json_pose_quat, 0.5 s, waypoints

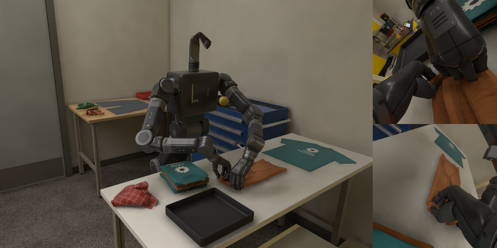R 400 -132 817, 0 1 -100, 11 99 1, 0, tips 17 46 120, 21 61 125, 4 59 125, -13 55 122, -27 57 109. L 506 -123 815, 0 0 -100, -11 99 0, 0, tips 17 -45 120, 20 -62 125, 4 -60 125, -13 -54 122, -28 -57 109. Base. Camera 1323 -1035 1482, -77 57 -29, 59 81 2
{"right": {"position": [0.400, -0.132, 0.817], "rotation": [0.001, 0.053, 0.999, 0.004], "gripper": 0.000, "thumb": [0.017, 0.046, 0.120], "index": [0.021, 0.061, 0.125], "middle": [0.004, 0.059, 0.125], "ring": [-0.013, 0.055, 0.122], "little": [-0.027, 0.057, 0.109]}, "left": {"position": [0.506, -0.123, 0.815], "rotation": [0.001, 0.054, -0.999, 0.000], "gripper": 0.000, "thumb": [0.017, -0.045, 0.120], "index": [0.020, -0.062, 0.125], "middle": [0.004, -0.060, 0.125], "ring": [-0.013, -0.054, 0.122], "little": [-0.028, -0.057, 0.109]}, "base": [0.000, 0.000, 0.000]}

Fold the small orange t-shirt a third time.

{"right": {"position": [0.400, -0.122, 0.854], "rotation": [-0.001, 0.056, 0.998, -0.011], "thumb": [0.020, 0.067, 0.109], "index": [0.020, 0.042, 0.117], "middle": [0.005, 0.050, 0.121]}, "left": {"position": [0.508, -0.114, 0.853], "rotation": [-0.002, 0.054, -0.999, 0.009], "thumb": [0.019, -0.068, 0.109], "index": [0.020, -0.041, 0.117], "middle": [0.005, -0.049, 0.121], "little": [-0.028, -0.056, 0.109]}}
